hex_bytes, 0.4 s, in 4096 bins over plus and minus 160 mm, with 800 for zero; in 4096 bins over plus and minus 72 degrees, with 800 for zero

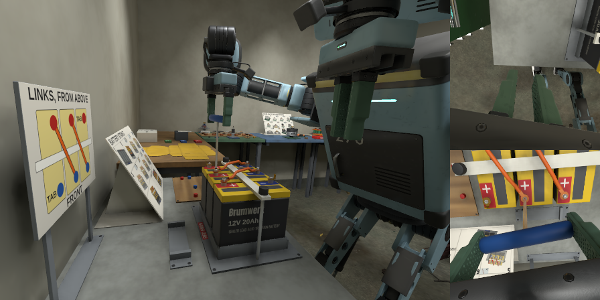R -18 30 600, 0 100 0, 43 0 -90, 99. L 170 19 292, 0 100 1, -11 -1 99, 20. Base. Camera 352, 1 19 98, 100 -5 0

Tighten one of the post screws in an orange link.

7F57FD8018017FED8A309800800800800800800D1E800800800
